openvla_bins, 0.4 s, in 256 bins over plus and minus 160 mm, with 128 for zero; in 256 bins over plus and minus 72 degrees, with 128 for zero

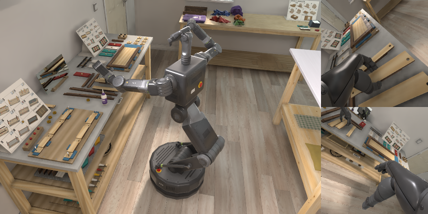R 142 -527 2046, -1 79 61, -94 -21 25, 96, tips 15 -12 123, 21 106 124, 4 106 125, -13 107 122, -28 104 102. L -442 -217 2007, -1 79 61, -19 60 -78, 33, tips 15 -23 124, 24 -71 125, 6 -71 125, -9 -36 62, -21 -40 54. Base. Camera 1119, 1 -79 -62

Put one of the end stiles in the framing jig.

128 128 128 128 128 128 255 128 128 128 128 128 128 128 128 128 128 128 128 128 128 128 129 90 85 128 130 129 48 128 128 128 128 128 128 128 128 128 128 128 128 128 128 128 128 128 128
